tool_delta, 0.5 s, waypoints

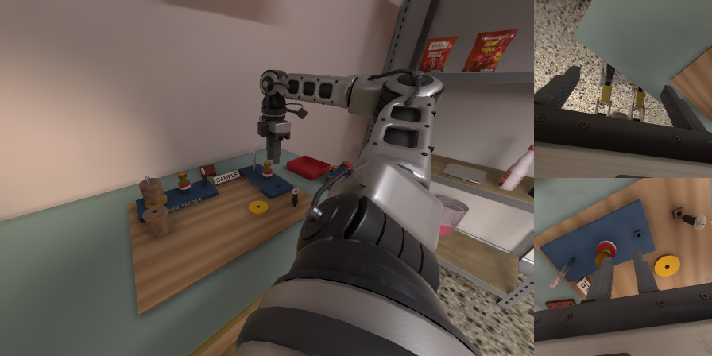R 19 225 522, 0 100 1, 43 1 -90, 28. L -390 60 -6, 0 100 0, 43 0 90, 110. Base. Head -65 30. Camera 347, 0 50 87, 100 0 0

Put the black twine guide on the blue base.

R514617514499500521500 L500500500 B500500500
